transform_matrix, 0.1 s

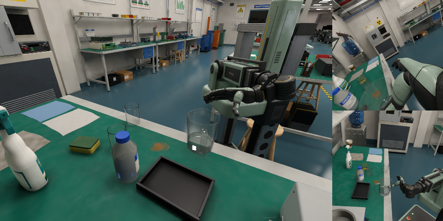R 322 368 971, 86 21 -47, 24 -97 1, 96, tips 15 -32 109, 21 126 110, 4 128 109, -13 127 107. Camera 651 840 1242, -23 -85 -47, -97 26 1
matrix: 0.451 0.239 0.860 0.322 0.116 -0.971 0.210 0.368 0.885 0.005 -0.465 0.971; gripper: 0.096; thumb: 0.015 -0.032 0.109; index: 0.021 0.126 0.110; middle: 0.004 0.128 0.109; ring: -0.013 0.127 0.107

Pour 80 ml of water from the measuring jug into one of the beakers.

matrix: 0.449 0.263 0.854 0.339 0.120 -0.965 0.234 0.364 0.885 -0.002 -0.465 0.918; thumb: 0.015 -0.027 0.113; index: 0.021 0.121 0.113; middle: 0.004 0.126 0.111; ring: -0.013 0.127 0.108
